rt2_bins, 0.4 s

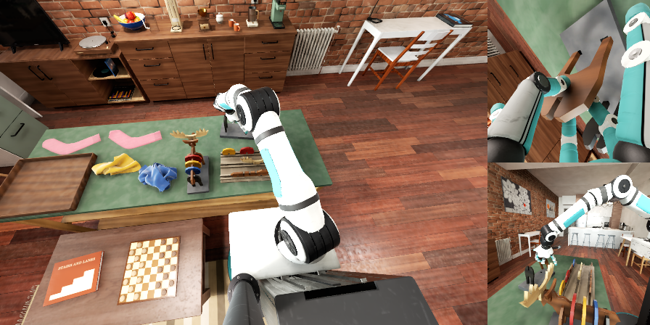R 804 110 154, 39 -40 -83, 22 91 -34, 6, tips 0 -10 146, 94 -31 144, 7 10 146, -6 9 146, -98 -32 141. Camera 42 181 896, 51 -6 -86, -11 -99 0

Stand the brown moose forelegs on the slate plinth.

0 136 125 110 127 128 135 244 128 128 128 128 128 128 128 128 128 127 127 128 128 128 128
